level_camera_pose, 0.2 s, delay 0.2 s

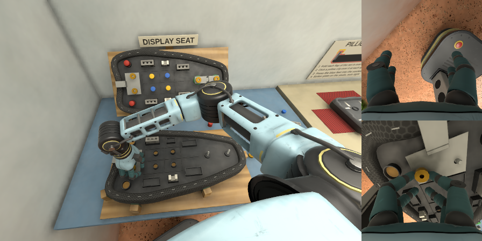R -175 562 226, 8 100 -2, 24 0 97, 22, tips 19 -19 131, 19 20 131, -19 15 130, -19 -14 130. L -284 967 -219, 0 100 0, 54 0 84, 112, tips 19 66 131, 19 -66 131, -19 -66 131, -19 66 131. Base. Head -29 50. Camera 1452, 0 77 64, 100 0 0
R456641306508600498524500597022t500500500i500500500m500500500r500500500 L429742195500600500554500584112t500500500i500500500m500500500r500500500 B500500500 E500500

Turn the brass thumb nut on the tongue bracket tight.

R453641303502600492595500530006t500511497i500486495m500488496r500511496
